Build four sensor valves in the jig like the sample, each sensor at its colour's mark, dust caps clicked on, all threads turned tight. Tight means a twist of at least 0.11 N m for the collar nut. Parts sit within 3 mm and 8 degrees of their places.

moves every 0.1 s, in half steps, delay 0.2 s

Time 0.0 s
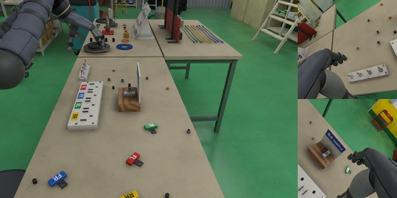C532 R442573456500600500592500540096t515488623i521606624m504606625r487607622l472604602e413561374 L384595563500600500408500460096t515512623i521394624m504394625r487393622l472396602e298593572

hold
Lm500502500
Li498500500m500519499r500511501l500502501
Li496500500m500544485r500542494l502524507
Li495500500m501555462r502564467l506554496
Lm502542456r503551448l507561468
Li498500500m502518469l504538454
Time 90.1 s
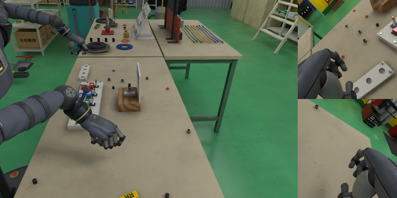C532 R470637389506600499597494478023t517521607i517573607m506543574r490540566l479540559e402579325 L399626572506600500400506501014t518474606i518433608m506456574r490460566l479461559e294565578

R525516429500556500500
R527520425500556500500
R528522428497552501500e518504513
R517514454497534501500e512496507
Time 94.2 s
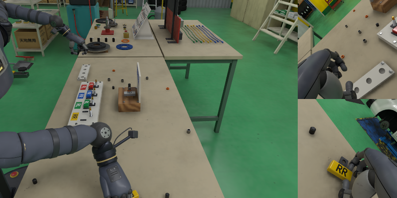C532 R486658352503600496552494414010t518528606i518563608m506543572r490540564l479540558e409586330 L399627572506600500400506501014t518474606i518433608m506456574r490460566l479461559e294565578

R500478500500498500500m500500497r500500497l500500498
R499466502500496500500
R494452510500492500500m500500497r500501497l500500498e492478490
R485438524500488500500
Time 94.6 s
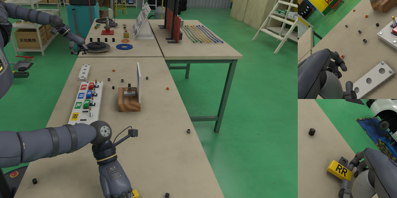C532 R486655352503600496552494415010t518528607i518563608m506544568r490540561l479540555e408585330 L399627572506600500400506501014t518474606i518433608m506456574r490460566l479461559e294565578

R476432544500482500500m500500497r500501497l500501498
R463438564499476502500
R456450579499472502500
R451466587500470500500m500501498r500501499l500501499
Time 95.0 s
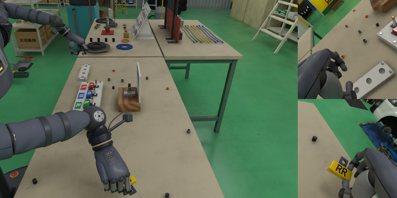C532 R482642359504600496561494421010t518528607i518563608m507544565r490541558l478541553e405580327 L399626572506600500400506501014t518474606i518433608m506456574r490460566l479461559e294565578

R449480591500468500500
R448488592500466500500
R448494592502464501500m500501500r499501499l500500499e518496513
R447498594502464501500
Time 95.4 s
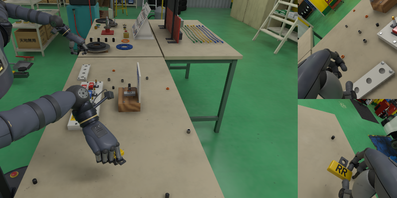C532 R473635375505600496575493435010t518528607i518563608m507544563r490542556l478542552e405580327 L399627572506600500400506501014t518474606i518433608m506456574r490460566l479461559e294565578

R447498594500464500500
R448500592499464502500
R448500592501464503500
R448500592502464501500
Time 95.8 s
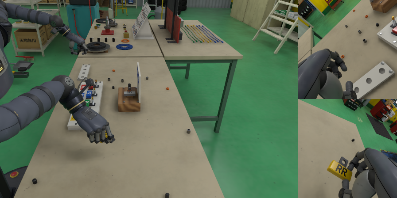C532 R461634396506600497590493457011t518528607i518563608m506545563r490542556l478542551e410580331 L399627572506600500400506501014t518474606i518433608m506456574r490460566l479461559e294565578

R448500592502464501500e543508548
R447502594500466500500e550510556
R447502594500470500500e554510568
R447506594500472500500
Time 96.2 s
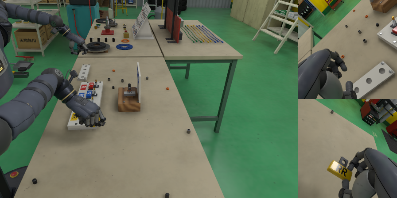C532 R450634416506600499598494482011t518528607i518563608m506545563r490542556l478542551e419583340 L399626572506600500400506501014t518474606i518433608m506456574r490460566l479461559e294565578

R450508589502474501500
R453512581502480501500
R463510564500486500500
R474508547500490500500e521510553
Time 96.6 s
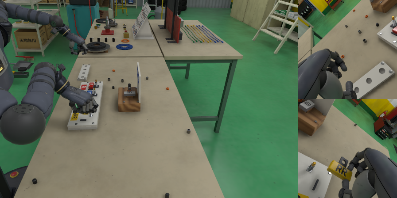C532 R439635436506600500600494503011t518528607i518563608m506545563r490542556l478542551e430586356 L399627572506600500400506501014t518474606i518433608m506456574r490460566l479461559e294565578

R484506526e512502531
R494502510502498501500
hold
hold
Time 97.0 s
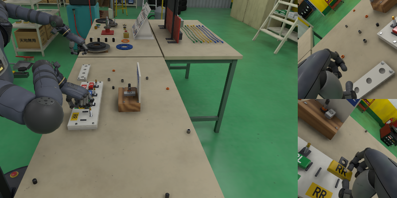C532 R433637446506600500599494511011t518528607i518563608m506545563r490542556l478542551e435589368 L399627572506600500400506501014t518474606i518433608m506456574r490460566l479461559e294565578

hold
R501506498501498503500
R504514498504496505500
R504518498
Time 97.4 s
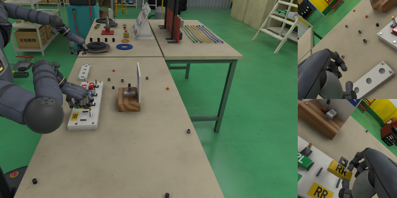C532 R433637447506600501599494511011t518528607i518563608m506545563r490542556l478542551e435589367 L399627572506600500400506501014t518474606i518433608m506456574r490460566l479461559e294565578

R501518498501498503500
R500520500
R500522500
R500526500
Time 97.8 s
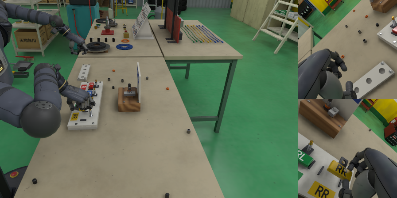C532 R433641446503600503599497513011t518528607i518563608m506545563r490542556l478542551e434591365 L399626572506600500400506501014t518474606i518433608m506456574r490460566l479461559e294565578

R500526500
R498526499
R500524500
R500520500
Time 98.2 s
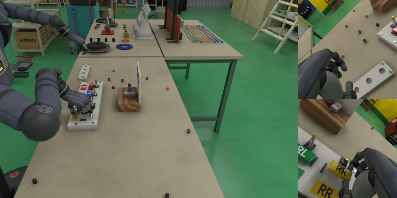C532 R433647446503600502599497513011t518528607i518563608m506545563r490542556l478542551e433595365 L399626572506600500400506501014t518474606i518433608m506456574r490460566l479461559e294565578

R500516500t499508496r500501500
R500512500e501500503
R500508500
hold
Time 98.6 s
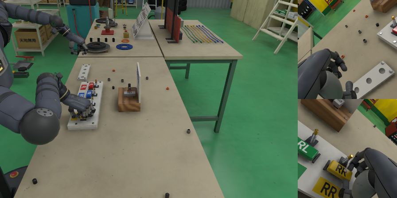C532 R433651446503600502599497513011t518529607i518563608m506545563r490543556l478542551e432596365 L399627572506600500400506501014t518474606i518433608m506456574r490460566l479461559e294565578

hold
R500502500500502500500t500506497i502493497
Rt500502499i501497499
Rt500499500i500501500
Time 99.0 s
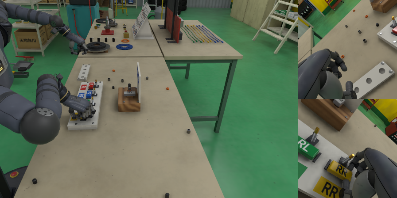C532 R433651446503600503599497513011t517529607i518563608m506545563r490543556l478542551e432596365 L399627572506600500400506501014t518474606i518433608m506456574r490460566l479461559e294565578

R500500500500498500500t500497500i499502500
R500492500498498496500t500496501i499503500
R500480500497500493500t499495501i499504500
R498458499498500496500t500497500i500505500m500499505r500498504l501499504
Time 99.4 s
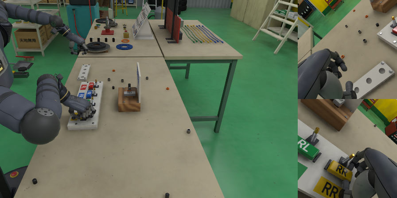C532 R434651446503600502599497513013t517527607i517565608m506545563r490543556l478542551e432596365 L399627572506600500400506501014t518474606i518433608m506456574r490460566l479461559e294565578

R502442497498498499500t500499499m500498507r500499503l500499503
R521440473498492499500m500498507r500498507l501498506
R540452447500486500500m500500506r500499504l500499503e469444408
R556470424500480500500m500500504r500500504l500500503
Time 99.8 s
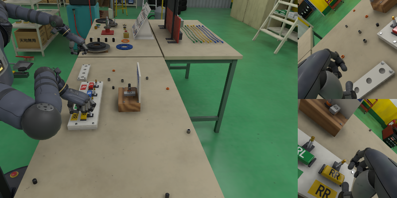C532 R434642446506600501599494515019t517523607i517570608m506544568r490542559l478541554e434593366 L399627572506600500400506501014t518474606i518433608m506456574r490460566l479461559e294565578

R562488414500474500500m500500503r500500502l500500502
R558498404500472500500r500500502
R547500400502468501500r500500502
R526500396502466501500r500500502l501500501
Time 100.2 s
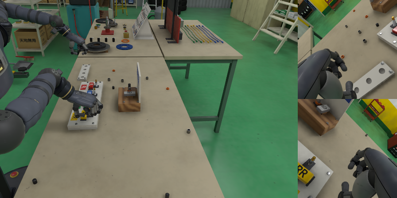C532 R446637429506600501595494530018t517523607i517570608m506543574r490541564l478540558e422583343 L399626572506600500400506501014t518474606i518433608m506456574r490460566l479461559e294565578

R507500392500464500500r500499501l501500501
R490500390500462500500r500499501
R476500394500460500500
R467500400500462500500
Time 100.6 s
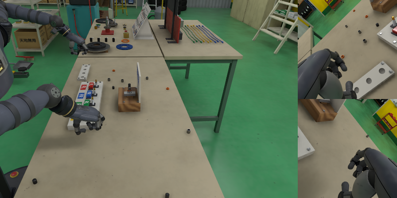C532 R450637407504600502584495553018t517524607i517570608m506543574r490541566l479539559e397577322 L399627572506600500400506501014t518474606i518433608m506456574r490460566l479461559e294565578

R464498405500462500500
R460500408500462500500e404490484
R455500409500462500500e411498492
R450500409500460500500e419502498
